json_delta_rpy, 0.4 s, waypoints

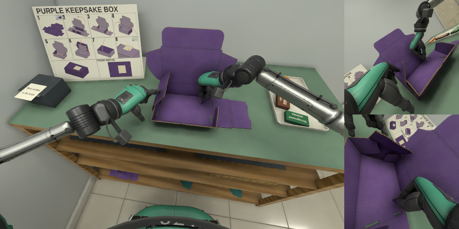R 536 -98 45, 10 -2 -99, 69 72 6, 0, tips 14 42 124, 16 53 126, 6 45 62, -10 43 56, -22 42 50. L 457 98 80, 44 -31 -84, -69 48 -54, 71, tips 15 11 123, 15 -105 124, 6 -44 74, -10 -40 66, -22 -39 60. Base. Head 3 47. Camera 118 4 470, 61 3 -79, 5 -100 0

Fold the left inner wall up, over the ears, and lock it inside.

{"right": {"position": {"x": 0.2, "y": 0.8, "z": -2.9}, "rotation": {"roll": 0.1, "pitch": 0.3, "yaw": 0.1}, "thumb": {"thumb_x": 4.8, "thumb_y": 29.1, "thumb_z": -14.0}, "index": {"index_x": 6.5, "index_y": -31.5, "index_z": -16.5}, "middle": {"middle_x": 0.0, "middle_y": 0.0, "middle_z": -0.1}, "ring": {"ring_x": -0.1, "ring_y": 0.3, "ring_z": -0.1}, "little": {"little_x": 0.6, "little_y": -0.4, "little_z": 0.3}}, "left": {"position": {"x": -14.5, "y": -8.2, "z": -2.9}, "rotation": {"roll": -1.1, "pitch": -1.8, "yaw": 10.6}, "thumb": {"thumb_x": 0.0, "thumb_y": 0.2, "thumb_z": 0.8}, "index": {"index_x": 1.8, "index_y": 0.4, "index_z": -0.2}, "middle": {"middle_x": 0.0, "middle_y": 0.0, "middle_z": -0.1}, "ring": {"ring_x": 0.0, "ring_y": 0.0, "ring_z": 0.1}, "little": {"little_x": 0.3, "little_y": 0.0, "little_z": -0.5}}, "head": {"pan": 0.1, "tilt": 0.0}}
